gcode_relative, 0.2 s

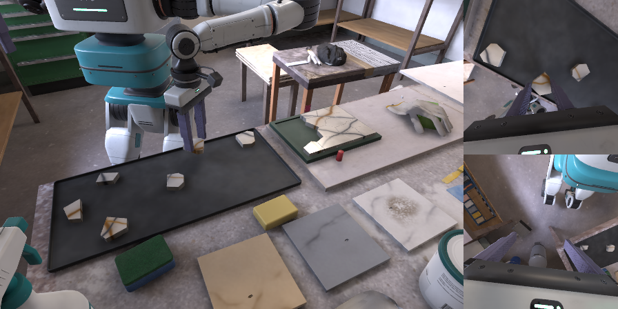R 321 -189 291, 0 0 -100, 0 100 0, 128. L 298 310 56, 1 1 -100, 96 -27 0, 51. Camera 870 540 508, -75 -17 -64, -21 98 -2

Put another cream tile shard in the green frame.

T2 G91 G1 X-6.3 Y19.9 Z16.9 A0.0 B-0.1 C-9.0 S46.0
